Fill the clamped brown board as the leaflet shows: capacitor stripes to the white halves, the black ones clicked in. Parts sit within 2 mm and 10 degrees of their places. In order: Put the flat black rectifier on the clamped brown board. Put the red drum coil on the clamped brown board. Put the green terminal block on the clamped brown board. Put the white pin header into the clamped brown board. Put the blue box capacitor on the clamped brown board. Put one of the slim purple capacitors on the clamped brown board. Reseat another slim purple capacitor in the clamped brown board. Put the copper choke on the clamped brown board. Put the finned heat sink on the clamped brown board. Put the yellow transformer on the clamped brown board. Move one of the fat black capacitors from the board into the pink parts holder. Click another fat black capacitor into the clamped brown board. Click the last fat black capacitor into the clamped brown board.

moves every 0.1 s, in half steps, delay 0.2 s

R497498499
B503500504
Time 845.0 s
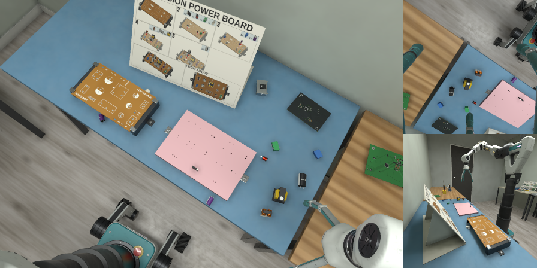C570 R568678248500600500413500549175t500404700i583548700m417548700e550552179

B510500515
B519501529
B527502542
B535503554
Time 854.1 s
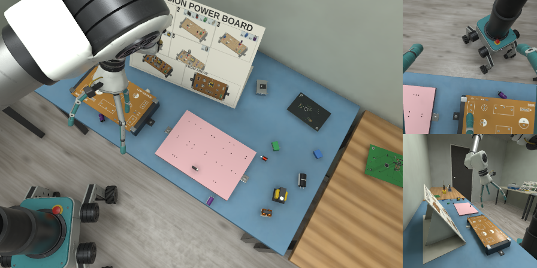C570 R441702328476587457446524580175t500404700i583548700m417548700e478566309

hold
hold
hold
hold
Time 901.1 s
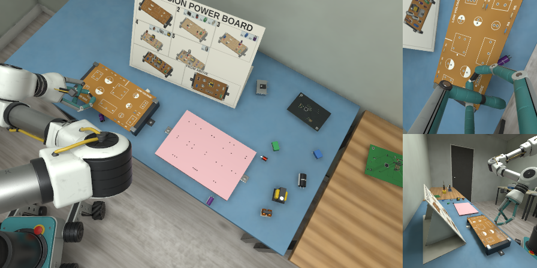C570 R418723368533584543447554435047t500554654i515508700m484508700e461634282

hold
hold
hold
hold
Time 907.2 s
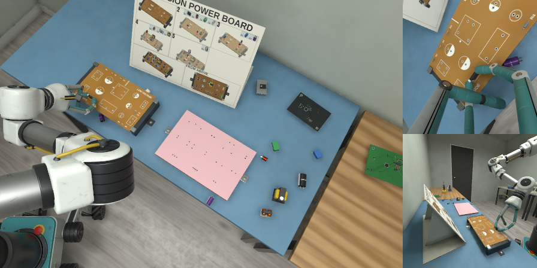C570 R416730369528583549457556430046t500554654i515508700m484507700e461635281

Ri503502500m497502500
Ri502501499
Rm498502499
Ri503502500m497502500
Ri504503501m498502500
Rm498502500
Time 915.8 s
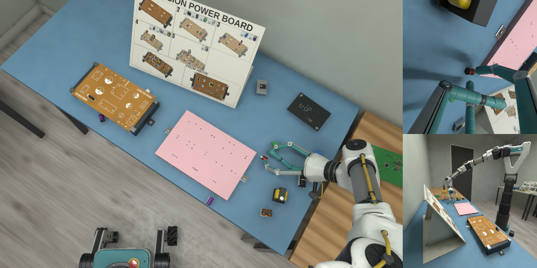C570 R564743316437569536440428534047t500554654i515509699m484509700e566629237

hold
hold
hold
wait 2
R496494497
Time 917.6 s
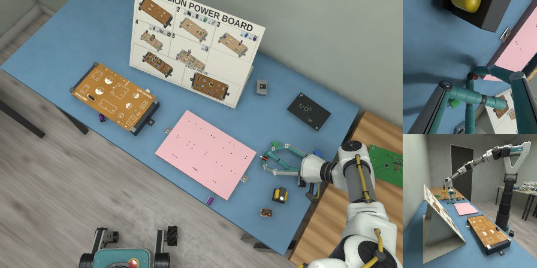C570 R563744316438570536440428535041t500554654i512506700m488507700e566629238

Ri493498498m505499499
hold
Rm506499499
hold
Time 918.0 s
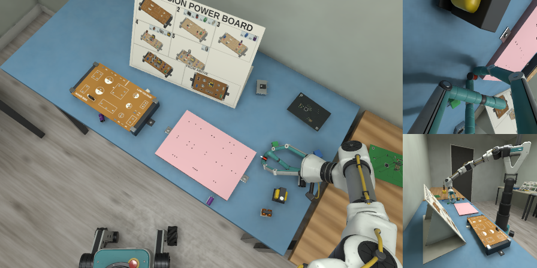C570 R563744316438569536440428534041t500554654i511506700m488507701e566629238

hold
R497494499
hold
hold
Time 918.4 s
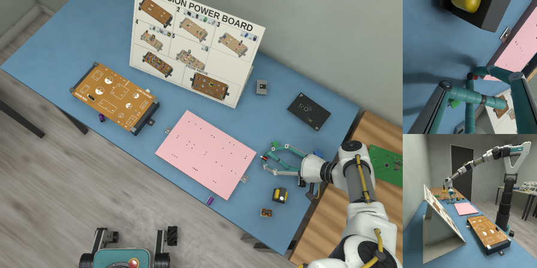C570 R563744316438570536440428535041t500554654i511506700m488507701e566629238

Ri494497498m506497498
hold
Ri493498498
Ri493499498m507499498
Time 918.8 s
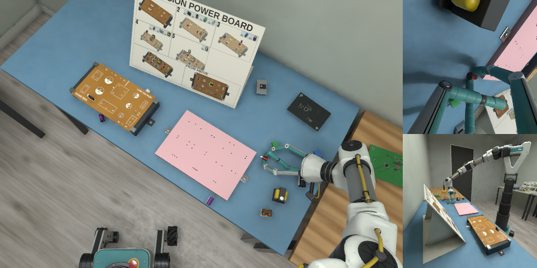C570 R563744316438570536440428535040t500554654i511505700m488506701e566629238

Ri492500498m508500498
hold
hold
hold
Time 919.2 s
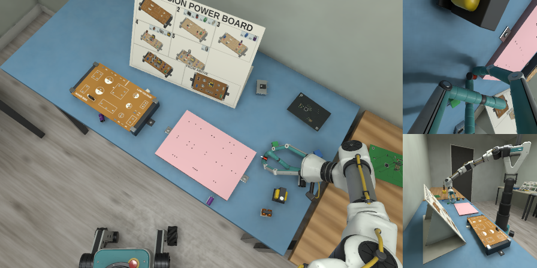C570 R563744316438570536440428535040t500554654i511505700m488506701e566629238

hold
R496494497
hold
hold
R496494497
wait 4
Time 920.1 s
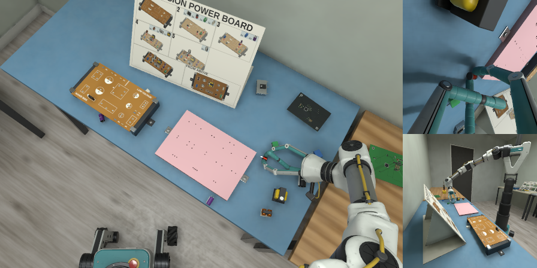C570 R563743316438570536440428535040t500554654i511505700m488506701e566629237

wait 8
R497484499
R497472499
R499464498
R498464496
R496474497
hold
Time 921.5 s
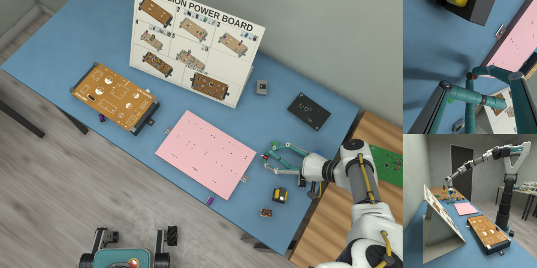C570 R564740316438570536440428535040t500554654i511505700m488506701e568625235

hold
hold
R478452506497494495500
R455412513494488487500
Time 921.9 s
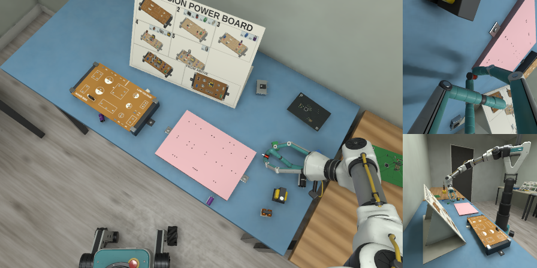C570 R563738316438570536440428535040t500554654i511505700m488506701e569624234

R421398525488478475500
R392418529484470466500
R369448541483462459500
R360472545485460454500
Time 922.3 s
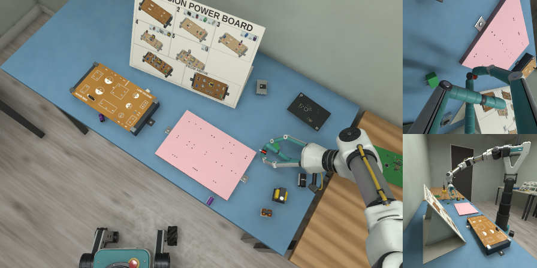C570 R555726318442577527430436532040t500554654i511505700m488506701e573611230

R353486546488458452500
R353492546491460449500e469550579
R353492546496460449500
R353492546499460447500
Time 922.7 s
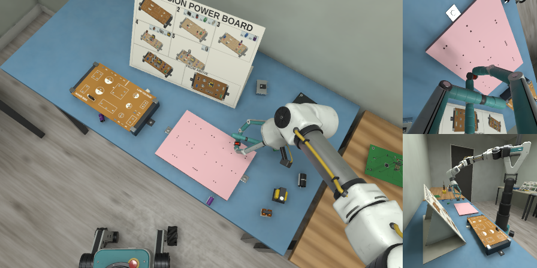C570 R532722325460592506410460517040t500554654i511505700m488506701e570616239

R354494543502458448500
R351494540504458449500
R350496539509458449500
R352496538511458448500e386556619
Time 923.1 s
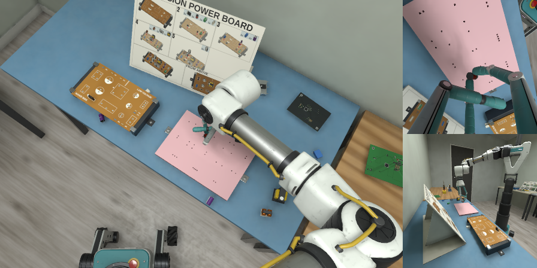C570 R508722332490599499401490493040t500554654i511505700m488506701e558627259

R353498535513458449500e375548615
R353498535517460452500e365542607
R352500533521460452500
R353500531524458453500
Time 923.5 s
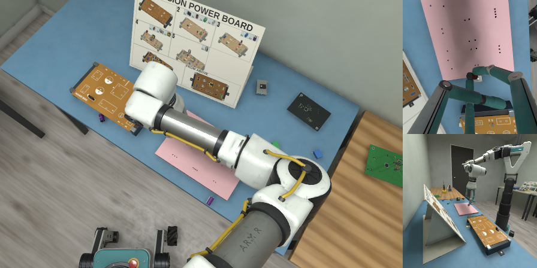C570 R485722339520598506407521468040t500554654i511505700m488506701e536637279

R354502528525458455500
R356504529528458458500
R364514527530460461500
R378524523530464466500
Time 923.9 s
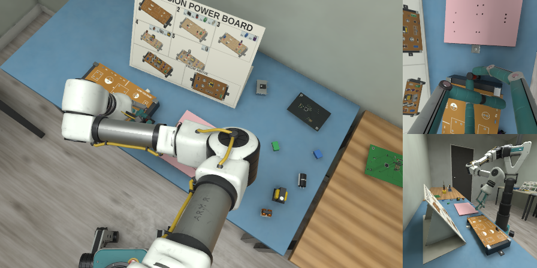C570 R461722346542587527427550452040t500554654i511505700m488506701e509643292

R417532516520474477500
R459532506
R489524501
hold
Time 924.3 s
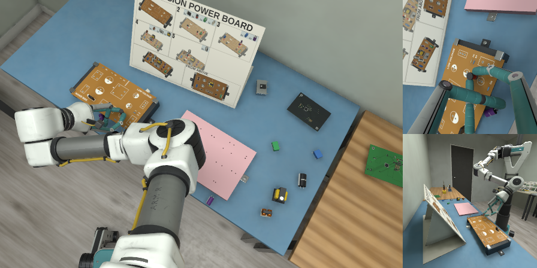C570 R442726352550572548448569449040t500554654i511505700m488506701e490647295

hold
R499498498501500502500
Re500494504
hold
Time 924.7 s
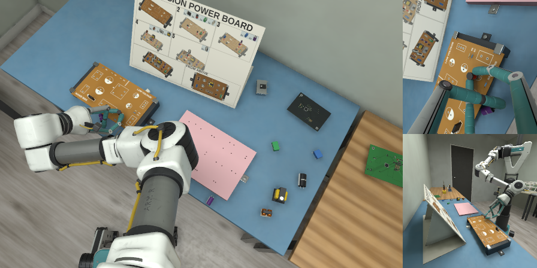C570 R442728352549572549449569449040t500554654i511505700m488506701e490648294

hold
hold
hold
hold
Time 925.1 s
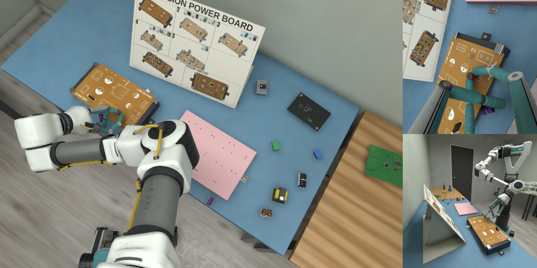C570 R442728352549572549449569449040t500554654i511505700m488506701e490647295

hold
R499500498
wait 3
R499502498
R499506498
R499508498
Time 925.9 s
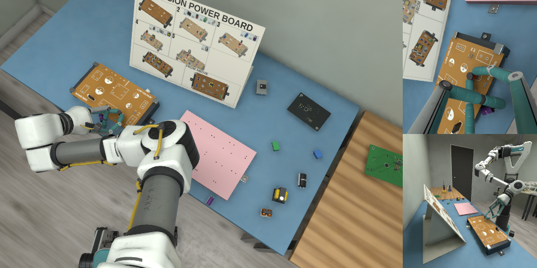C570 R442728352549572549449569449040t500554654i511505700m488506701e490647295

R497510499
hold
hold
hold
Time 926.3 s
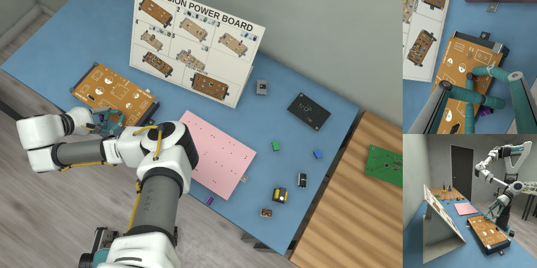C570 R442730352549572549449569449040t500554654i511506700m488506701e489648294

hold
R499502498
R499506498
hold
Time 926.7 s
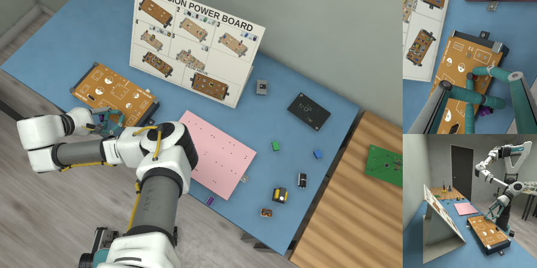C570 R442731352549572549449569449040t500554654i511506700m488506701e489648294

hold
hold
Ri503501499m497502500
Ri502501499m498501499
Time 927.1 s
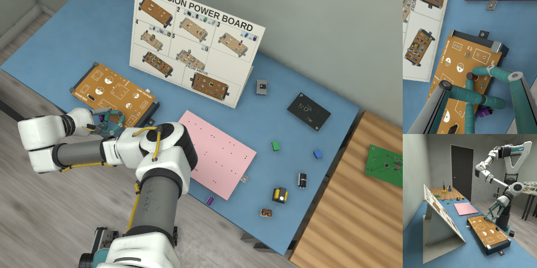C570 R442731352549572549449569449040t500554654i511506700m488506701e489648294

Ri502501499
Ri504503500m497502500
hold
Ri504503500m497502500
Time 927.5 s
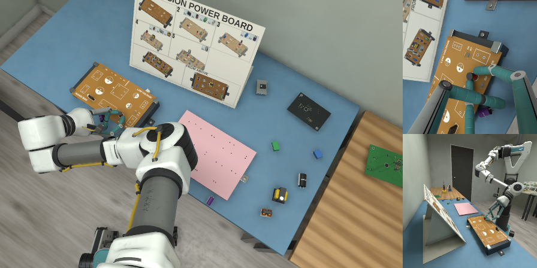C570 R442732352549572549449569449044t500554654i513507699m486508700e489648294

Rm497502500
Rm498503499
Ri501501501
Rm499503500
Rm499503501
Rm501501501
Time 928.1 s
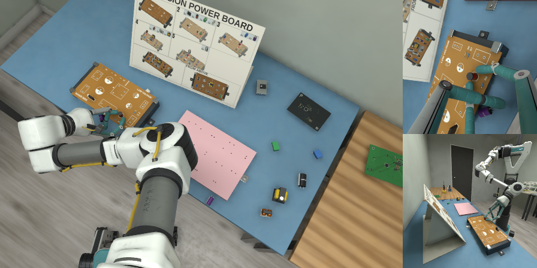C570 R442731352549572549449569449049t500554654i517509700m483510699e489648294

Ri501502501m503500501
R499494498m502499501
R499468498m502500501
R505444497500506500500i501503500m499500501
R536444496494532510500i500500499m498500500
R570466493485564520500i500499499m498500499
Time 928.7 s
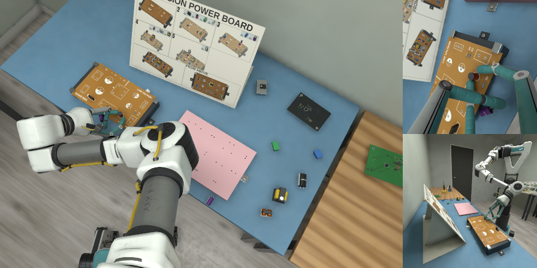C570 R442727352549572548448569449049t500554654i517511701m485510701e490647295

R598484491483586530500
R608492488485596534500e564506481
R611494487489596538500e581504475
R615496485494596538500
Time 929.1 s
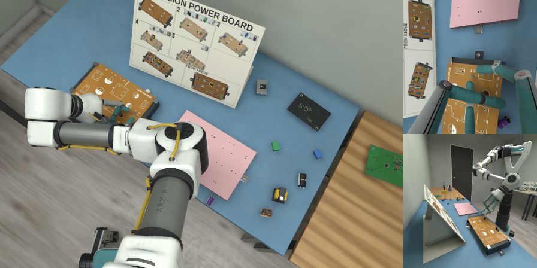C570 R457724349552583519421555474049t500554654i517510700m483510700e499647293

R617496484501596539500
R618496481507598537500
R618494477513598536500
R618496477518596533500
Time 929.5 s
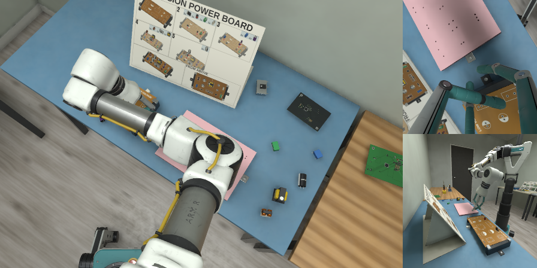C570 R476724345533594492409534525049t500554654i517510700m483510700e517648285

R617496475524596531500
R615496472526596527500
R614496470531596523500e614486377
R613498468534596519500
